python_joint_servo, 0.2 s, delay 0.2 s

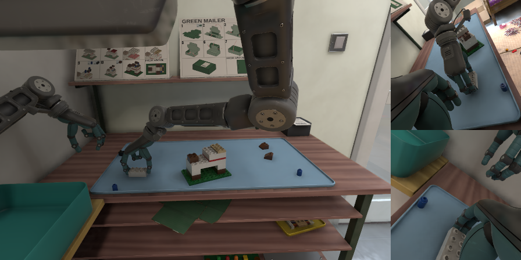R joints 23 27 -63 93 55 -50 -37, 379 8 27, 0 0 -100, 12 99 0, 59, tips 16 11 124, 24 85 126, 6 85 125, -10 40 61. L joints -9 8 -1 117 42 -90 -62, 379 165 127, 0 0 -100, -30 95 0, 43, tips 15 -18 124, 24 -76 125, 7 -76 125, -10 -40 66. Torso joints 479. Base. Camera -257 -168 399, 94 -5 -34, -7 -100 -3
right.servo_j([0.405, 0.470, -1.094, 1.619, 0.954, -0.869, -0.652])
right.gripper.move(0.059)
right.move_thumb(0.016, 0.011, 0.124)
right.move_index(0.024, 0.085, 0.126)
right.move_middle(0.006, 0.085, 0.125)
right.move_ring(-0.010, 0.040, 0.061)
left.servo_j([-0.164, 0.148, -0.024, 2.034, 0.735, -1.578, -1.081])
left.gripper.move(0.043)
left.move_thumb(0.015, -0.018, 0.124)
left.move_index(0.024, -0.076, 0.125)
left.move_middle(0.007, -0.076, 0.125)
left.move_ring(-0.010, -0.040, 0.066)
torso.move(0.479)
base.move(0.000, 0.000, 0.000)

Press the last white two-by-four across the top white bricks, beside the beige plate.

right.servo_j([0.372, 0.587, -1.017, 1.847, 0.872, -0.944, -0.422])
right.gripper.move(0.044)
right.move_thumb(0.016, 0.025, 0.123)
right.move_index(0.023, 0.078, 0.126)
right.move_middle(0.006, 0.076, 0.124)
right.move_ring(-0.010, 0.040, 0.058)
left.move_index(0.023, -0.076, 0.125)
